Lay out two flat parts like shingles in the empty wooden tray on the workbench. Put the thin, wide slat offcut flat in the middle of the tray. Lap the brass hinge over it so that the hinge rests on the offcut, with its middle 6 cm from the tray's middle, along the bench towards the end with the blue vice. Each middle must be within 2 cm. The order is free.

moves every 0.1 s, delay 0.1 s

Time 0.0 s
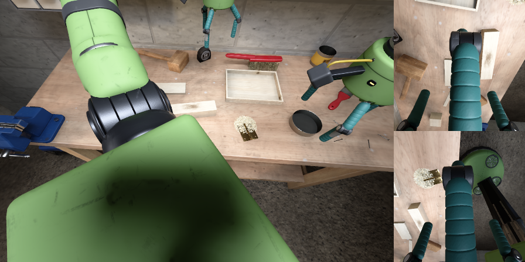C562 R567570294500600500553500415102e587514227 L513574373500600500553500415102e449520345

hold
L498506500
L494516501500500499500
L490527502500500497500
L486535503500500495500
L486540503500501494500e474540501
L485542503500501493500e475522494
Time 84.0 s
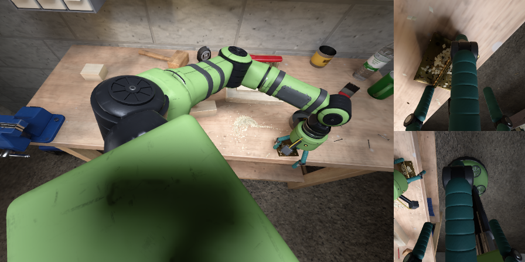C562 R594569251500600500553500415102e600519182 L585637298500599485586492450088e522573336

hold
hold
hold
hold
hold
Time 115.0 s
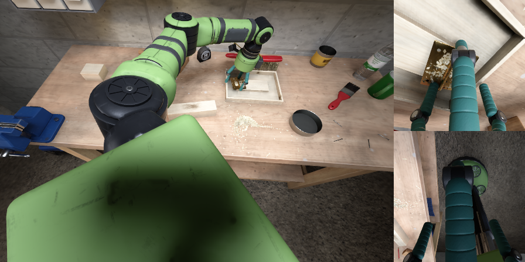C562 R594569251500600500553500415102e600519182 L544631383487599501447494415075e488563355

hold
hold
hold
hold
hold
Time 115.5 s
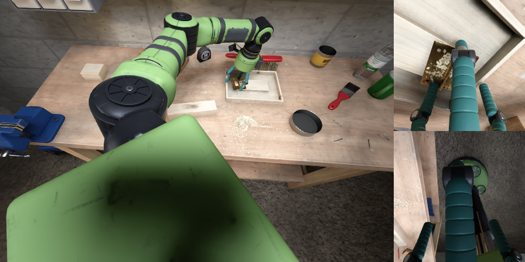C562 R594569251500600500553500415102e600519182 L544631383487599501447494415075e488563355

hold
hold
hold
hold
hold
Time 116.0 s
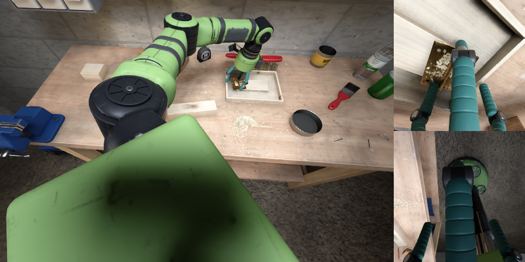C562 R594569251500600500553500415102e600519182 L544631383487599501447494415075e488563355

hold
hold
hold
hold
hold
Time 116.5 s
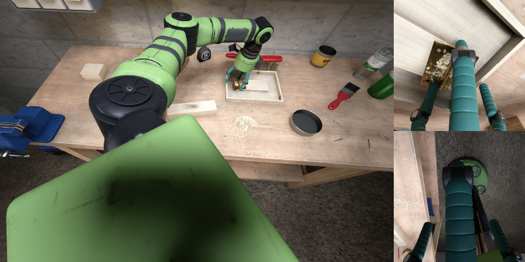C562 R594569251500600500553500415102e600519182 L544631383487599501447494415075e488563355

hold
hold
hold
hold
hold
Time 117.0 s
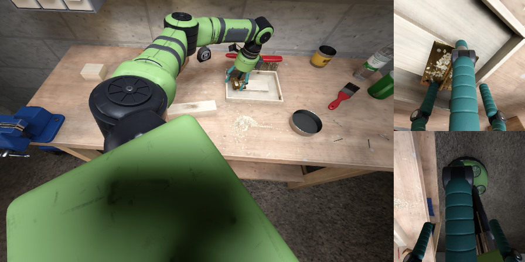C562 R594569251500600500553500415102e600519182 L544631383487599501447494415075e488563355

hold
hold
hold
hold
hold
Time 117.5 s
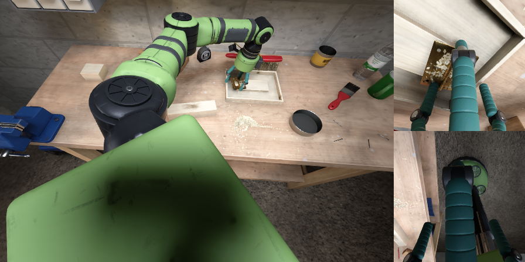C562 R594569251500600500553500415102e600519182 L544631383487599501447494415075e488563355

hold
hold
hold
hold
hold
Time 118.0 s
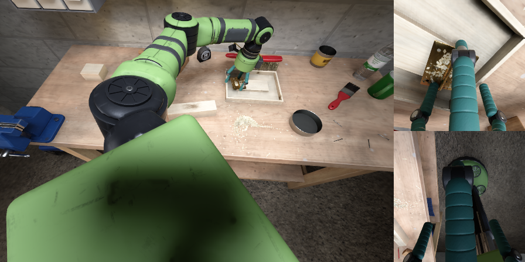C562 R594569251500600500553500415102e600519182 L544631383487599501447494415075e488563355

hold
hold
hold
hold
hold
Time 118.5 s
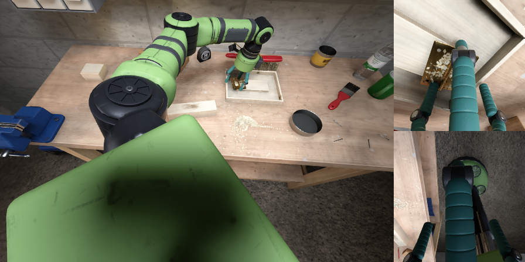C562 R594569251500600500553500415102e600519182 L544631383487599501447494415075e488563355

hold
hold
hold
hold
hold
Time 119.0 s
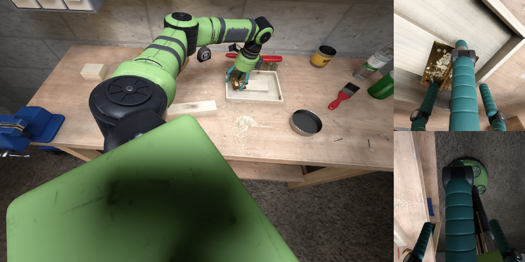C562 R594569251500600500553500415102e600519182 L544631383487599501447494415075e488563355

hold
hold
hold
hold
hold
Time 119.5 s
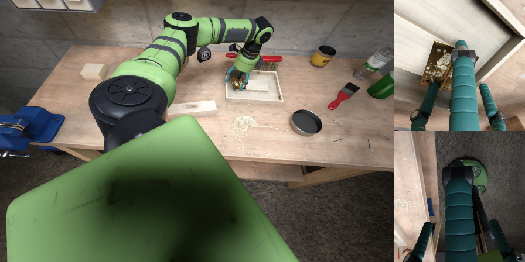C562 R594569251500600500553500415102e600519182 L544631383487599501447494415075e488563355

hold
hold
hold
hold
hold
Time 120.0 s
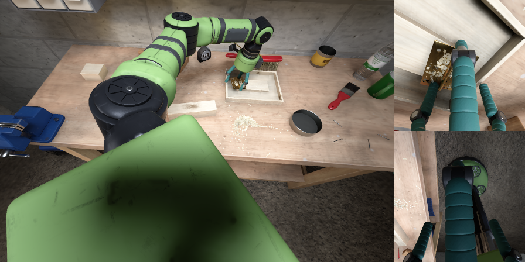C562 R594569251500600500553500415102e600519182 L544631383487599501447494415075e488563355

hold
hold
hold
hold
hold
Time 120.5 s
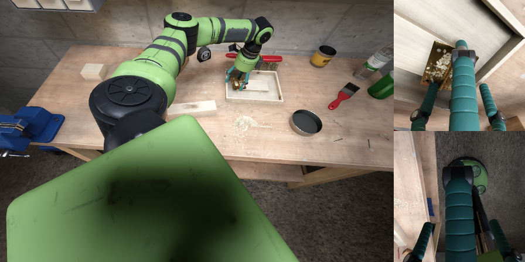C562 R594569251500600500553500415102e600519182 L544631383487599502447494415075e488563355

hold
hold
hold
hold
L497502501499497501527e500497500
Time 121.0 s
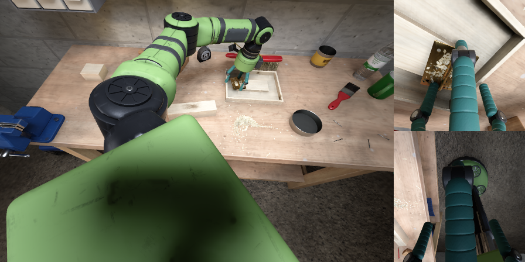C562 R594569251500600500553500415102e600519182 L544631383487599502447494415075e488563355

L495502502499493501500
L492502503499490501500
L493500503499489501500
L494500502
hold
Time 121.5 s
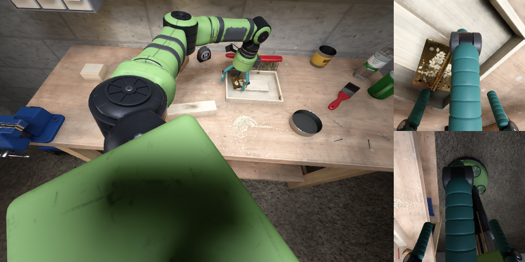C562 R593569251500600500553500415102e600519182 L542632383486599499456493410102e488562355

L499500500500498500500
hold
hold
L500500500500500500474
hold
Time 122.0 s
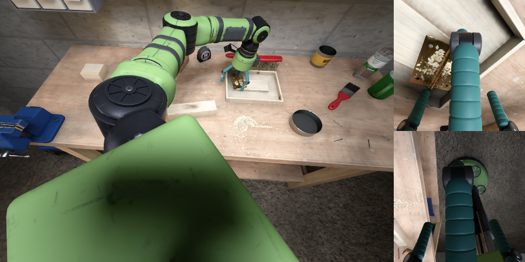C562 R593569251500600500553500415102e600519182 L541632384486599498459493409102e487562355

hold
hold
hold
hold
hold
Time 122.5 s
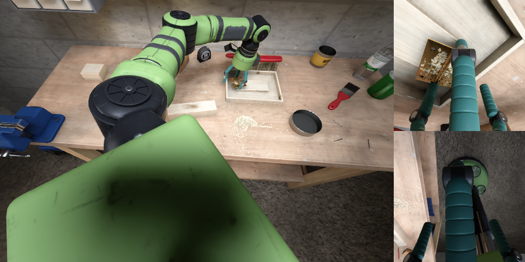C562 R594569251500600500553500415102e600519182 L542631384486599499459493409076e487562356

hold
hold
hold
hold
hold
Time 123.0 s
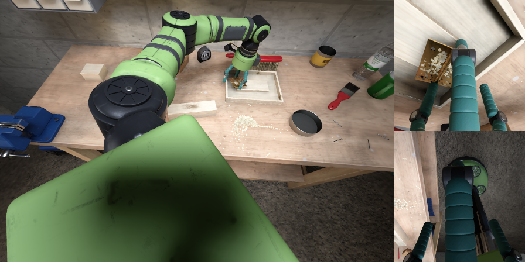C562 R594569251500600500553500415102e600519182 L542631384486599499459494409076e487562356

hold
hold
hold
hold
hold
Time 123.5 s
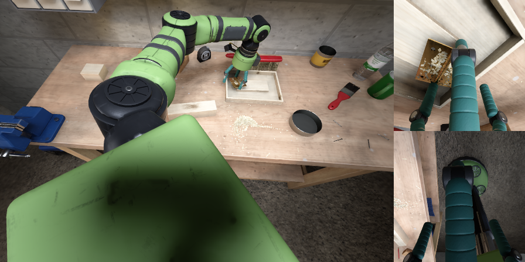C562 R594569251500600500553500415102e600519182 L542631384486599499459494409076e487562356

hold
hold
hold
hold
hold
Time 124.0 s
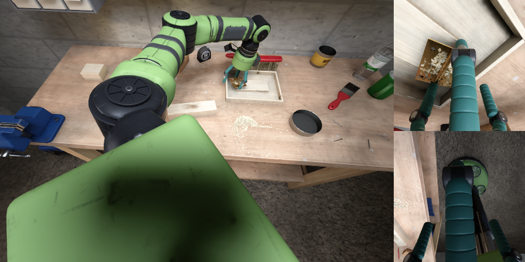C562 R594569251500600500553500415102e600519182 L542631384486599499459494409076e487562356

hold
hold
hold
hold
hold
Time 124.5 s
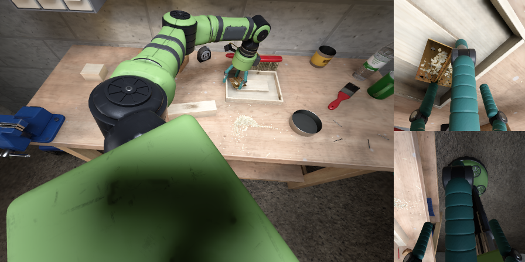C562 R594569251500600500553500415102e600519182 L542631384486599499459494409076e487562356

hold
hold
hold
hold
hold
